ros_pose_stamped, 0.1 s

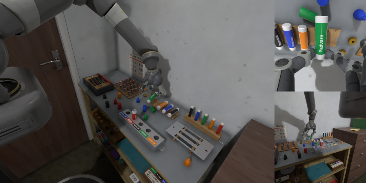R 723 14 97, 29 -1 -96, 0 100 -1, 18, tips 0 -22 175, 30 98 176, 0 20 178, -30 97 175. Base. Camera 145 -430 584, 57 61 -55, 74 -67 2
pose: {position: {x: 0.7230, y: 0.0136, z: 0.0973}, orientation: {x: 0.000, y: 0.989, z: -0.003, w: 0.149}}
gripper: {position: 0.0181}
thumb: {thumb_x: 0.0000, thumb_y: -0.0217, thumb_z: 0.1754}
index: {index_x: 0.0303, index_y: 0.0978, index_z: 0.1756}
middle: {middle_x: 0.0000, middle_y: 0.0197, middle_z: 0.1777}
ring: {ring_x: -0.0303, ring_y: 0.0972, ring_z: 0.1751}
base: {forward: 0.0000, left: 0.0000, turn_left: 0.000}

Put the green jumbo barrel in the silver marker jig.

pose: {position: {x: 0.7073, y: 0.0045, z: 0.1065}, orientation: {x: -0.003, y: 0.982, z: 0.001, w: 0.187}}
gripper: {position: 0.0035}
thumb: {thumb_x: 0.0000, thumb_y: -0.0030, thumb_z: 0.1676}
index: {index_x: 0.0303, index_y: 0.0977, index_z: 0.1758}
middle: {middle_x: 0.0000, middle_y: -0.0091, middle_z: 0.1652}
ring: {ring_x: -0.0303, ring_y: 0.0943, ring_z: 0.1768}
